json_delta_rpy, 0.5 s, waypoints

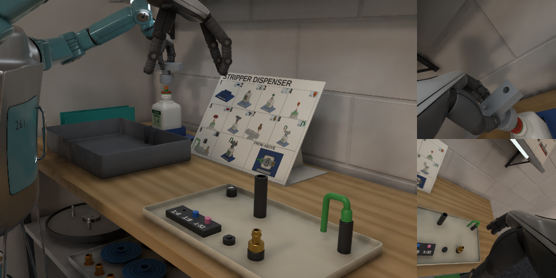R 502 -280 334, 0 0 -100, 100 0 0, 96, tips 15 -12 123, 21 106 124, 4 106 125. L 469 624 279, 5 9 -99, -53 -84 -10, 28, tips 15 -25 124, 23 -69 125, 6 -69 125. Base. Camera 470 -975 381, 10 97 -23, 100 -10 1

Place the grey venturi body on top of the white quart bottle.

{"right": {"position": {"x": -0.1, "y": -0.3, "z": -0.1}}, "left": {"position": {"x": -1.8, "y": -2.5, "z": -5.1}, "rotation": {"roll": -1.2, "pitch": 0.6, "yaw": 0.0}, "grip": 0.14, "thumb": {"thumb_x": 2.4, "thumb_y": -24.0, "thumb_z": -7.1}, "index": {"index_x": -0.8, "index_y": 11.3, "index_z": -2.9}, "middle": {"middle_x": -1.0, "middle_y": 12.7, "middle_z": -5.0}}, "base": {"forward": 0.1, "left": -0.1, "turn_left": 0.0}}
